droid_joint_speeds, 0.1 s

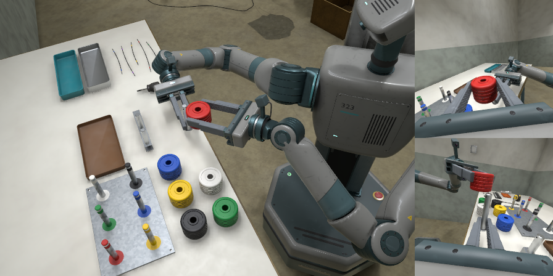R joints 119 142 -90 123 -38 74 -55, 252 -513 82, 74 62 -26, 64 -77 0, 15. L joints 72 -19 -67 108 -132 45 28, 292 -447 193, -14 -98 -13, -99 14 0, 69. Torso joints 444. Camera 895 -133 875, -58 -29 -76, -35 93 -9

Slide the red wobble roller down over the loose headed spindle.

[0.00, 0.00, -0.01, 0.00, 0.00, 0.00, -0.01, 1.00, 0.44, -0.22, -0.25, -0.36, -0.08, -0.39, 0.38, 0.54, 0.004]
